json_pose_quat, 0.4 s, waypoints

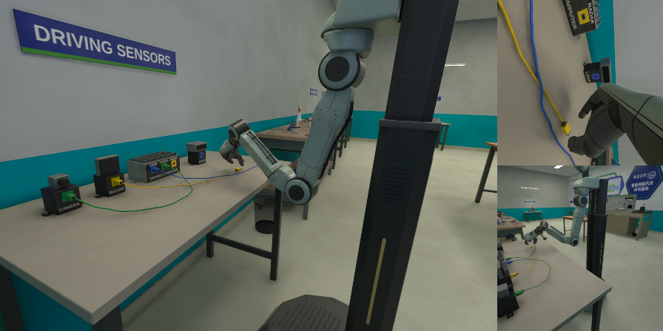R 581 -111 50, 1 -66 -75, 100 3 -1, 27, tips 19 24 149, 19 88 150, 8 52 89, -13 48 80. Base. Camera -163 783 351, 58 -77 -26, -80 -60 3
{"arm": {"position": [0.581, -0.111, 0.050], "rotation": [0.253, 0.651, 0.671, -0.250], "gripper": 0.027, "thumb": [0.019, 0.024, 0.149], "index": [0.019, 0.088, 0.150], "middle": [0.008, 0.052, 0.089], "ring": [-0.013, 0.048, 0.080]}, "base": [0.000, 0.000, 0.000]}

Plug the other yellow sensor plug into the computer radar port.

{"arm": {"position": [0.583, -0.119, 0.036], "rotation": [0.254, 0.657, 0.663, -0.253], "gripper": 0.016, "thumb": [0.019, 0.032, 0.149], "index": [0.019, 0.081, 0.150]}}
